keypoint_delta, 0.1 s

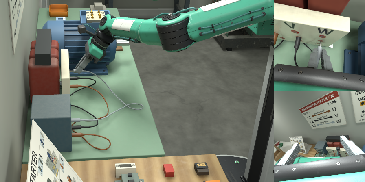R 0 327 1646, -69 22 -68, -62 31 73, 110. L -181 782 1546, -58 81 -8, -14 0 99, 12. Camera 871, 2 49 87, 100 -5 0

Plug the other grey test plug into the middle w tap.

R500500500500500500500500500 L493499498501501489498501512
